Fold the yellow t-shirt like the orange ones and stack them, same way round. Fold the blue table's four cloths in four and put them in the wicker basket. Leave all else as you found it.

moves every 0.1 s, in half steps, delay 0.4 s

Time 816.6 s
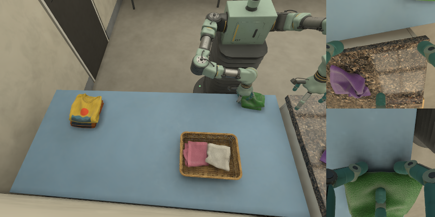C560 R612753406515599498565492575046t500470647i527516646m472516646e536686426 L659693365510599492478510597120t500568646i559466646m441466646e696636426

Rt500505500i496497500m504497500
Rt500505500i496498500m501500500
Rt500505500i496498500
R497504503t500505500i496498500
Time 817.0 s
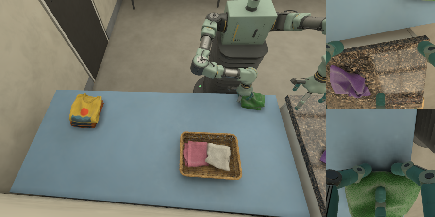C560 R612753406515599498565492575037t500476647i522513646m473516647e536686426 L659693365510599492478510597120t500568646i559466646m441466646e696636426

Rt500505500i496498500
Rt500505500i496498500m500499500
R499502503t500505500i496497500
Rt500505500i496497500m500500501
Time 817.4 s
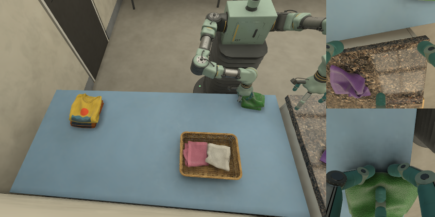C560 R612753406515599498565492575030t500482647i518510646m474515647e536686426 L659693365510599492478510597120t500568646i559466646m441466646e696636426

Rt500505500i496497500
Rt500505500i496498500
Rt500505500i495498500m499500500
Rt500506500i495497500
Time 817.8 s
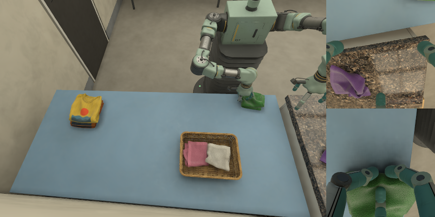C560 R612753406515599498565492575023t500488647i513508647m473516646e536686426 L659693365510599492478510597120t500568646i559466646m441466646e696636426

Rt500506500i495497500
Rt500506499i495497499
Ri494496499
R499504503i493495498
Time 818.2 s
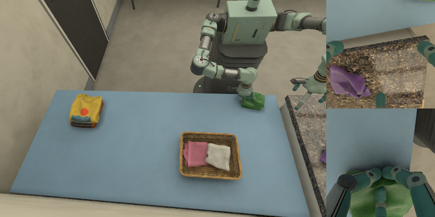C560 R612753406515599498565492575016t500494647i509505647m473516646e536686426 L659693365510599492478510597120t500568646i559466646m441466646e696636426

Ri493494498m499500501
R499502503t500515491i482488487m514492495
Rt500526482i469481472m528483485
Rt500534473i461475457m538478474
R499502503t500531475m531482479
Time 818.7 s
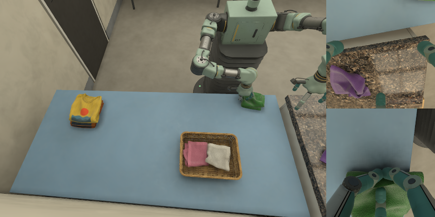C560 R612753406515599498565492575014t500496648i507506649m473516646e536686426 L659693365510599492478510597120t500568646i559466646m441466646e696636426

R499502503
hold
R497504503
hold
